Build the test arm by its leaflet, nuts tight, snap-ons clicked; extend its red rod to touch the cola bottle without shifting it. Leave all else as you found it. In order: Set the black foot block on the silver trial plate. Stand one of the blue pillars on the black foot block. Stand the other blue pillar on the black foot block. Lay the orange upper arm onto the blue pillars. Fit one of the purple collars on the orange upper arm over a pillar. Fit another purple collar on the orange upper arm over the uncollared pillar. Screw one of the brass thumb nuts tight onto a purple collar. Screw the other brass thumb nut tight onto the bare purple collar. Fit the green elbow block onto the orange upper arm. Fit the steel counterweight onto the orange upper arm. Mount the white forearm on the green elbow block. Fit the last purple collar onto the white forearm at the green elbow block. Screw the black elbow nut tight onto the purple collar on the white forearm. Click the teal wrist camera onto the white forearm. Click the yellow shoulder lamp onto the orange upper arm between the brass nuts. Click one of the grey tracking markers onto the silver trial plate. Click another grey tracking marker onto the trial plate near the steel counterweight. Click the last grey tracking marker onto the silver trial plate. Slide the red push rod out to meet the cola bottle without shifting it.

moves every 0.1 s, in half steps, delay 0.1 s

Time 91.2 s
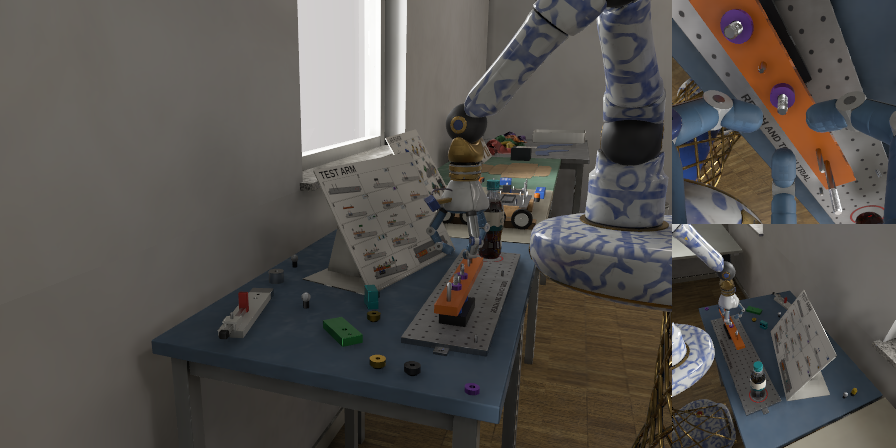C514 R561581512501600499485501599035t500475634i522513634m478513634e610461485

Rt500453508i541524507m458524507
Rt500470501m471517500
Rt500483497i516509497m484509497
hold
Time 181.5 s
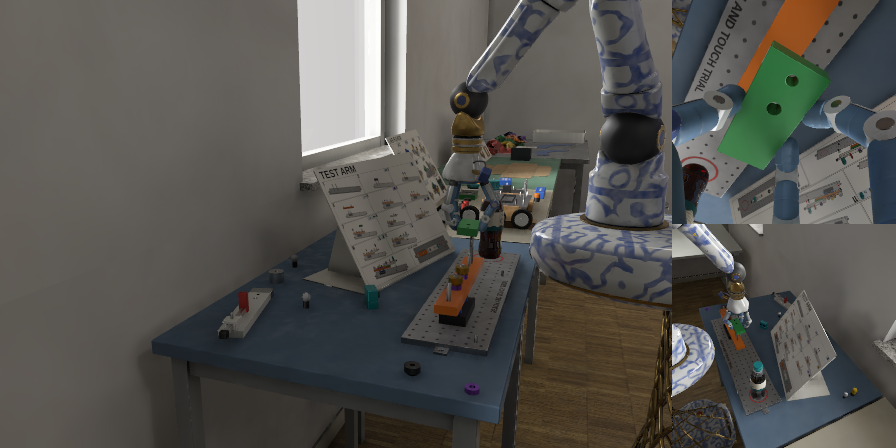C514 R568571537500600499406500535037t500462647i516512644m483513644e615449509

R505510509
hold
hold
hold
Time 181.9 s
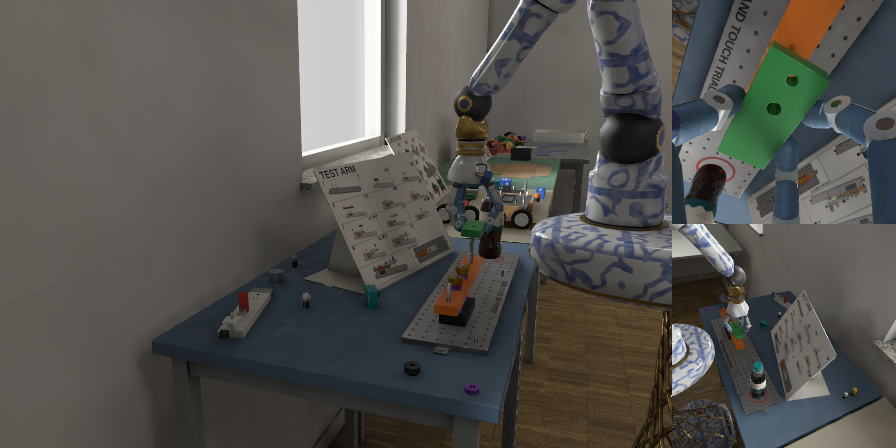C514 R569573539500600500408500538037t500462647i516512644m483513644e613450508

hold
R497502499499500496500
R495504497498498494500
R494506500
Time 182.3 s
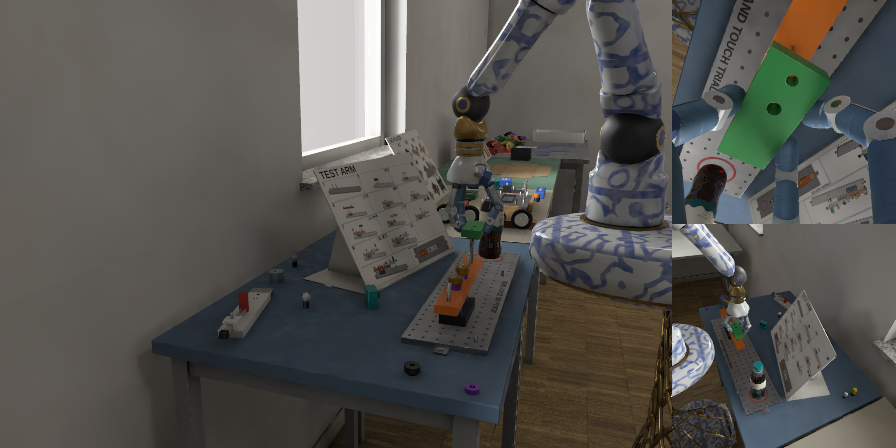C514 R568574539503600499407503538037t500462647i516512644m483513644e611451507

R498504501499500498500
R500504500
R500506500
R501508502
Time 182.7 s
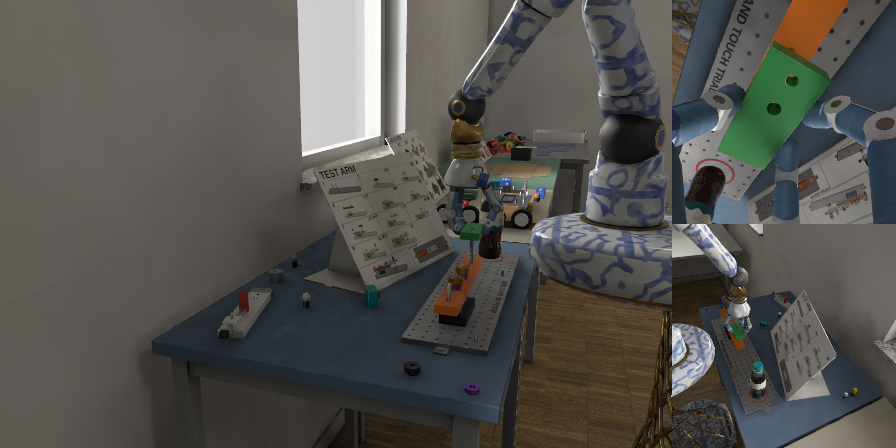C514 R568575539504600499407504538037t500462647i516512644m483513644e610452507

R500510500
R500510500
R500510500
R500510500
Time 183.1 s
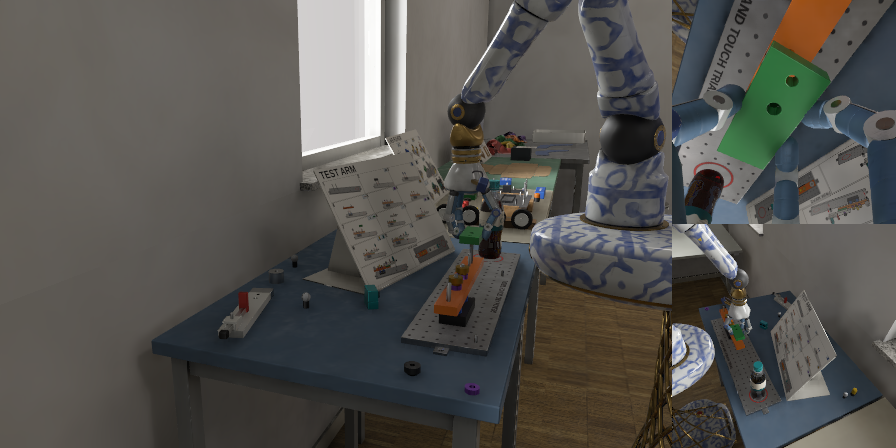C514 R568577539504600499407504538037t500462647i516512644m483512644e607453507

R500510500e491508492
R500510500e489508493
R500510500
R500510500
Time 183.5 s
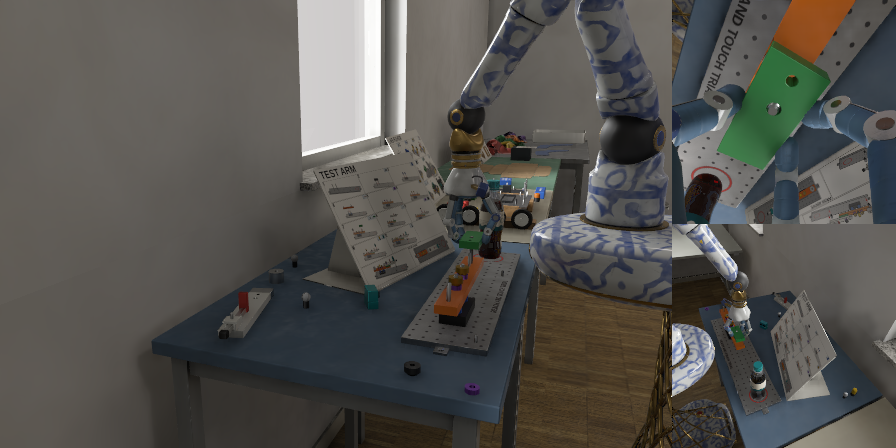C514 R568579539504600499407504538037t500462647i516512644m483512644e605454506

R502510499
R500510500
R500510500
R500510500
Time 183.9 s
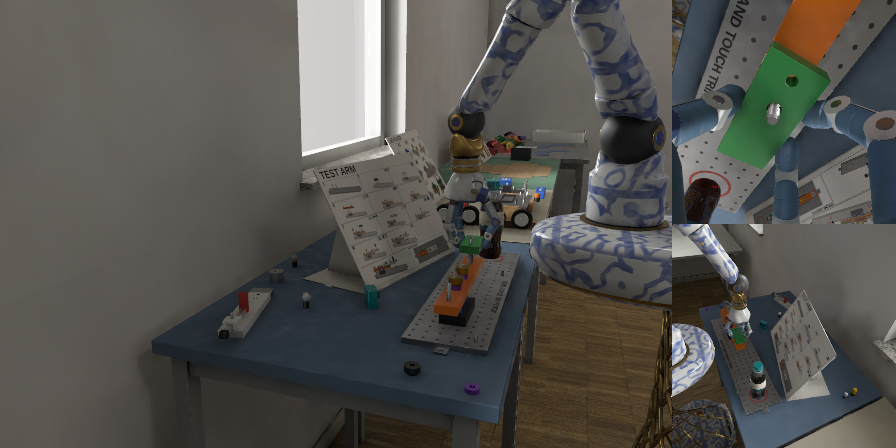C514 R568582539504600499407504538037t500462647i516512644m483512644e603455506

R500510500
R500510500
R500510500
R500510500
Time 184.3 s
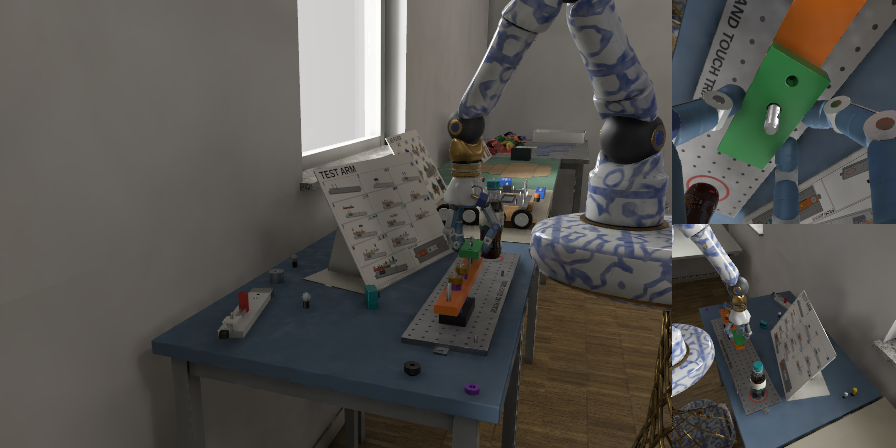C514 R568584539504600499407504538037t500462647i516512644m483512644e601456506

R500512500
R500512500
R500510500
R500508500
